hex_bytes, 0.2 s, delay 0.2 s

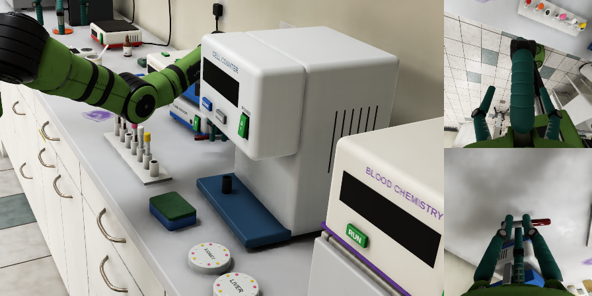R 14 588 1323, -1 100 0, -81 -1 -58, 20. L -362 338 1345, 0 100 0, 96 0 -29, 102. Camera 644, 2 43 90, 100 -4 0

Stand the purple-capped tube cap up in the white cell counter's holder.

7F686579DA7E7B68BFFEC800800800800800800000
